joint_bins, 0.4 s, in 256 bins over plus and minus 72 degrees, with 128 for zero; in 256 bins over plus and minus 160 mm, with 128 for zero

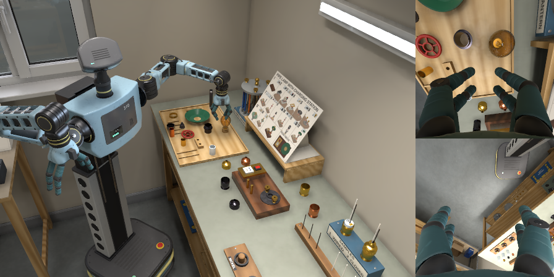R joints 37 134 -9 116 -42 102 103, 271 -389 425, 0 0 -100, 0 100 0, 112, tips 19 -66 131, 19 66 131, -19 66 131, -19 -66 131. L joints 94 110 -97 109 -92 88 38, 311 532 154, 1 0 -100, 79 62 0, 32, tips 19 25 131, 19 -24 131, -19 -24 131, -19 24 131. Torso joints 766. Base. Camera 1055 -871 1175, -41 69 -59, 86 51 0

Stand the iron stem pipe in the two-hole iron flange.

127 128 129 127 129 129 128 255 128 128 128 128 128 128 128 128 128 128 128 128 126 142 135 107 129 132 96 74 128 128 128 128 128 128 128 128 128 128 128 128 125 128 128 128
